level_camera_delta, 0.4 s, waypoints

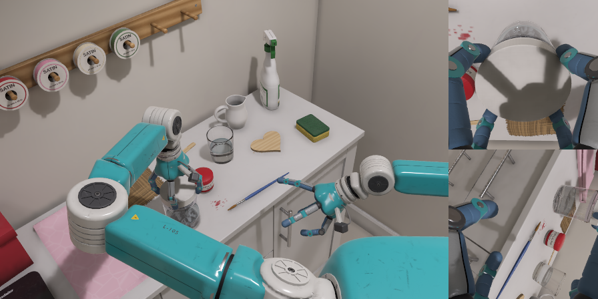R 110 813 646, -79 61 1, -42 -56 71, 120, tips 0 -41 122, 93 0 111, 0 93 111, -43 0 123. L -176 772 714, 0 100 0, -5 0 -100, 83, tips 0 49 123, 49 0 123, 0 -48 123, -48 0 123. Camera 895, -5 67 74, 100 8 0

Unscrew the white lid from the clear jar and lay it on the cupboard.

R495501500500500500499t500500500i500500500m500500500r500500500 L515464494500502500485t500466491i446500475m500553476r553500475
